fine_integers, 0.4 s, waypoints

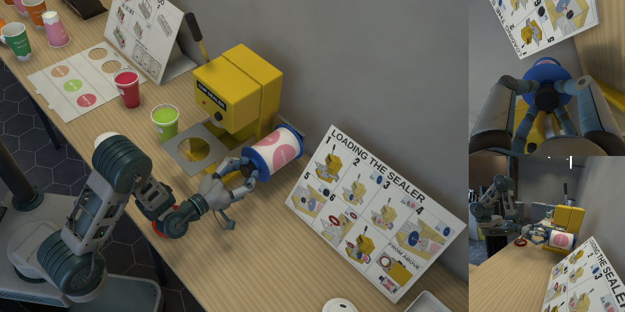R 569 294 170, 66 76 0, -70 60 -38, 44, tips 0 -32 157, 31 0 157, 0 31 157, -31 0 157. Base. Camera 624 -417 1150, -8 61 -79, 99 14 1
56870,29374,16991,-9267,12832,3612,4368,0,-3157,15653,3142,0,15683,0,3111,15679,-3131,0,15702,0,0,0

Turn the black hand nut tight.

56896,29279,16980,-3002,16525,10400,2910,0,-1904,15192,1234,0,14904,0,1181,14886,-1174,0,14895,0,3,-3
